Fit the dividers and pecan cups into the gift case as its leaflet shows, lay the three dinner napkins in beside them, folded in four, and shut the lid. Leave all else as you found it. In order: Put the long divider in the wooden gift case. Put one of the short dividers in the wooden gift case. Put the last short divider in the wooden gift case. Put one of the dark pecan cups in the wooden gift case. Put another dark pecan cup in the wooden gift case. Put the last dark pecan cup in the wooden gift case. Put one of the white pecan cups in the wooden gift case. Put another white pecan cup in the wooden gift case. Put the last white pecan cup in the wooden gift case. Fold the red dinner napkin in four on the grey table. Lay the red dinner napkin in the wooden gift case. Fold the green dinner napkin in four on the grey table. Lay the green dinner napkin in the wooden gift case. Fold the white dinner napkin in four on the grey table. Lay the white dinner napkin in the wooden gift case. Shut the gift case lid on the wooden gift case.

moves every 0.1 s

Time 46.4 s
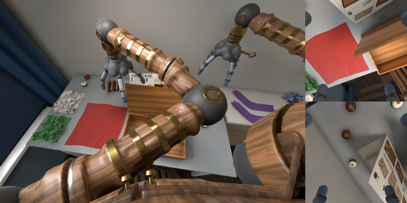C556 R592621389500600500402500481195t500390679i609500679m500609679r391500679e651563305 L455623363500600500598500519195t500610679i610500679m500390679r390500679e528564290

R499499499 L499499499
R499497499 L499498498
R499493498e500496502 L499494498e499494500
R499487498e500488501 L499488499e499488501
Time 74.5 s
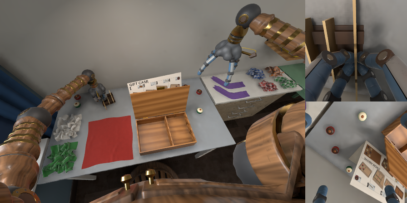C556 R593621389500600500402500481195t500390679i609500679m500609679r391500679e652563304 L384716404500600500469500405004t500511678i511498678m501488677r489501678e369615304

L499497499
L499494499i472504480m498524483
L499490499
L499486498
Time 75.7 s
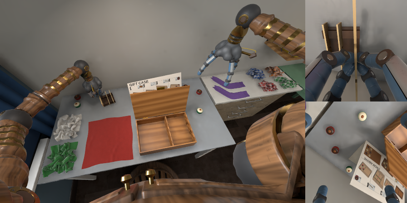C556 R593621389500600500402500481195t500390679i609500679m500609679r391500679e652563304 L387691396499600500469500405004t500511678i511498678m501488677r489501678e357608297

L511488465e485503480
L512490464e486502480
L513490464e488503480
L513490464t500481488i471505480m497523485r526496482
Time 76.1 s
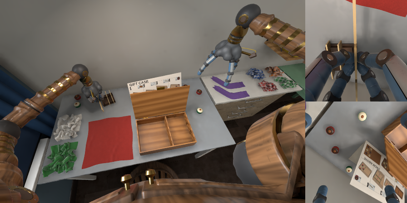C556 R593621389500600500402500481195t500390679i609500679m500609679r391500679e652563304 L392686382499600501469501405004t500511678i511498678m501488677r489501678e349610286

L513490463
L513490463
L513490463e492503482
L513490464e492502483
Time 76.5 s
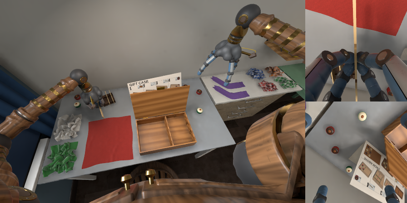C556 R593621389500600500402500481195t500390679i609500679m500609679r391500679e652563304 L399681365500600501469501405004t500511678i511498678m501488677r489501678e345612276

L513491464e494504483
L515492465e496505484
L518494466499502500500e498504488
L522497467499505500500i471506479m496523485r526495482e499505491
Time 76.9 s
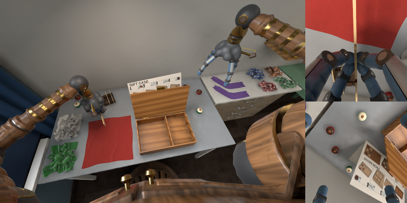C556 R593621389500600500402500481195t500390679i609500679m500609679r391500679e652564304 L406678350499600501467501406004t500511678i511498678m501488677r489501678e342614268

L524498469499506499500e500505494
L525500470499506499500
L525500470499505500500
L526500470499505500500
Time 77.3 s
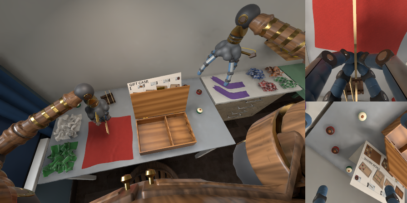C556 R593621389500600500402500481195t500390679i609500679m500609679r391500679e652564304 L417678337499600501459500409004t500511678i511498678m501488677r489501678e342617264

L526500469499506499500
L526500470499506499500
L525499470500506500500e501498506
L525499470500506500500e496485514
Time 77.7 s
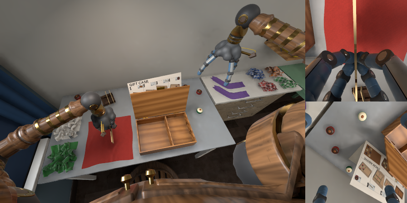C556 R593621389500600500402500481195t500390679i609500679m500609679r391500679e652563305 L429678323500600501450501413004t500511678i511498678m501488677r489501678e343618265

L525500471499506500500e499488516
L526500472499506499500i470507479m495522486r526494482e507500514
L528500477499505499500
L530500484499503500500e512502527
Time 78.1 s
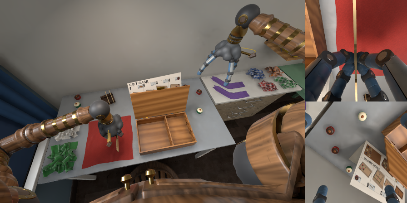C556 R593621390500600500402500481195t500390679i609500679m500609679r391500679e652563305 L442678313500600500444500417004t500511678i511498678m501487678r489501678e345617271

L533500493500502500500e517494540
L536501500e523501539
L537501504t499481487e529511534
L538501505e530503538
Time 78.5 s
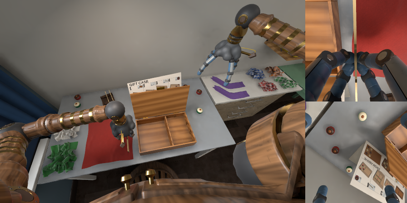C556 R593621389500600500402500481195t500390679i609500679m500609679r391500679e652563304 L458678313499600500443500418004t500511678i511498678m501487678r489501678e355618288

L538501505e529493542
L537500505500500499500e531497536
L537500506
L537501506
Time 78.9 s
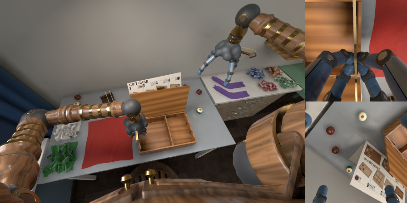C556 R593621389500600500402500481195t500390679i609500679m500609679r391500679e652563304 L475679316499600499443499418004t500511678i511498678m501487678r489501678e370618304

L538501506
L537501505
L537501505e537504519
L538500506t499481487i470508478r526493482e537501519
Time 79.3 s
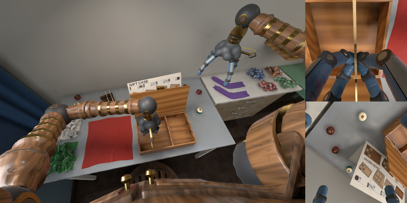C556 R592621389500600500402500481195t500390679i609500679m500609679r391500679e652563304 L490680319499600499443499418004t500511678i511498678m501487678r489501678e387622313

L538500506e537502517
L537501505e537502515
L537501506t499481487m495521486
L537501506
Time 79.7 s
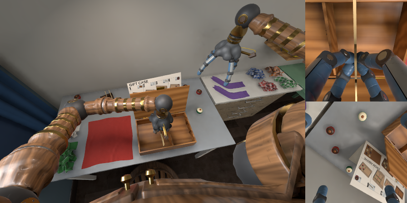C556 R592621389500600500402500481195t500390679i609500679m500609679r391500679e651563304 L509680322499600499443499418004t500511678i511498678m501487678r489500678e404622320

L537503506
L537504507e536498509
L536506507e535496508
L535508507e534497506
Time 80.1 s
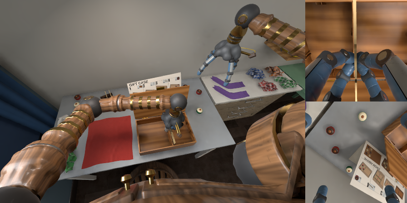C556 R592621389500600500402500481195t500390679i609500679m500609679r391500679e651563304 L526683325499600499443499418004t500511678i511498678m501487678r489500678e421622324

L534508507e533498505
L531507507e531498503
L527506506e526498502
L523505504e522497501
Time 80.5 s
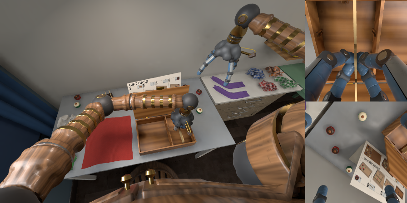C556 R592621389500600500402500481195t500390679i609500679m500609679r391500679e651563304 L540686328499600499443499418004t500511678i511498678m501487678r489500678e435621326

L517504504t499481487i470509478m494521487r526492482
L513502503t499481487
L509502501t499481487
L505501500t499481487
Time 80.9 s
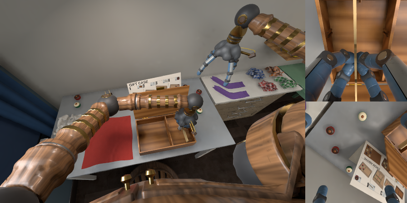C556 R592621389500600500402500481195t500390679i609500679m500609679r391500679e651563304 L545688330500600500443499418004t500511678i511498678m501487678r489500678e441620325

L501500500t499481487
Lt499481487
Lt499481487
Lt499481487
Lt499481487r526491482
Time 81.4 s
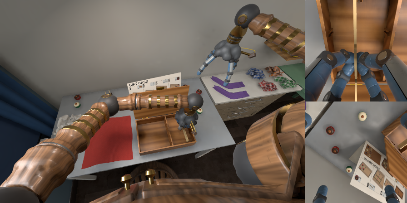C556 R592621389500600500402500481195t500390679i609500679m500609679r391500679e651563304 L546688330500600500443500418004t500511678i511498678m501487678r489500678e441620325

L499500499t499481487
L499502499t499481487
L498504499501500500500t499481487
L497506500t499481487
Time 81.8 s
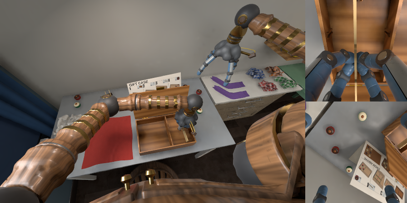C556 R592621389500600500402500481195t500390679i609500679m500609679r391500679e651563304 L545690330500600500443500418004t500511678i511498678m501487678r489500678e441621325

L496509500501499499500t499481487m494520487
L496511500502499499500t499481487
L497510500t499481487
L497508500t499481487
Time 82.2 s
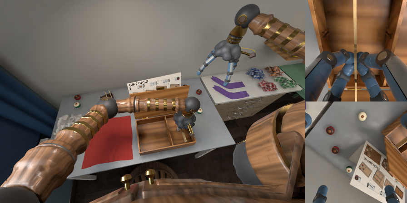C556 R592621389500600500402500481195t500390679i609500679m500609679r391500679e651563304 L544695331501600502443502418004t500511678i511498678m501487678r489500678e440623324

L498505500501500500500t499481487
L498503499t499481487i470510478
Lt499481487
Lt498481487m493521487
Lt498480487
Lt498480487m493520487
